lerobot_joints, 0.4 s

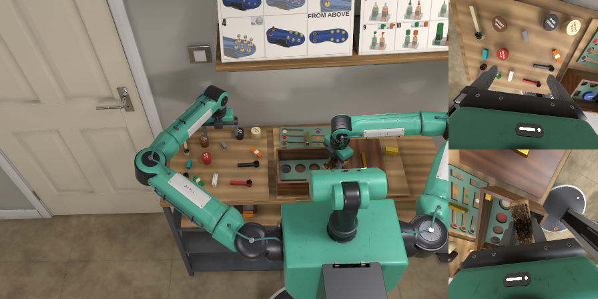R joints 101 30 -100 116 -83 82 -37, 480 -68 155, 0 0 -100, -86 -52 0, 35. L joints 112 55 -112 93 102 -86 36, 618 366 197, 0 0 -100, 0 -100 0, 110. Torso joints 587. Base. Camera -534 214 1637, 59 8 -80, 1 -100 -9
{"right_j1.pos": 101.1, "right_j2.pos": 29.8, "right_j3.pos": -99.5, "right_j4.pos": 115.6, "right_j5.pos": -83.0, "right_j6.pos": 82.4, "right_j7.pos": -36.7, "right_grip.pos": 32, "left_j1.pos": 111.7, "left_j2.pos": 54.7, "left_j3.pos": -111.6, "left_j4.pos": 93.2, "left_j5.pos": 102.1, "left_j6.pos": -85.6, "left_j7.pos": 35.8, "left_grip.pos": 100, "t1.pos": 586.6, "forward.pos": 0.0, "left.pos": 0.0, "turn_left.pos": 0.0}

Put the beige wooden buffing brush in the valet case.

{"right_j1.pos": 101.0, "right_j2.pos": 15.6, "right_j3.pos": -99.2, "right_j4.pos": 107.7, "right_j5.pos": -81.6, "right_j6.pos": 80.8, "right_j7.pos": -10.6, "right_grip.pos": 19, "left_j1.pos": 111.6, "left_j2.pos": 54.7, "left_j3.pos": -111.7, "left_j4.pos": 93.3, "left_j5.pos": 102.0, "left_j6.pos": -85.4, "left_j7.pos": 35.8, "left_grip.pos": 100, "t1.pos": 588.3, "forward.pos": 0.0, "left.pos": 0.0, "turn_left.pos": 0.0}
